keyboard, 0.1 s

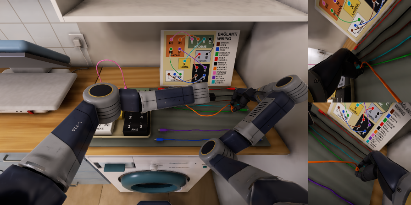R 365 493 409, -10 99 -4, -11 3 99, 1, tips 15 35 125, 16 58 127, 7 45 63, -10 42 56, -22 42 51. L 77 517 449, -32 95 2, 16 8 -98, 0, tips 15 -37 124, 16 -59 126, 6 -45 63, -10 -42 56, -22 -41 51. Base. Head 0 48. Camera 1456, 0 75 67, 100 0 0

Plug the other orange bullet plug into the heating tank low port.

R> a7 r3 w12 k1 q1 j2 x1 L> r4 i1 q1 l4 x1
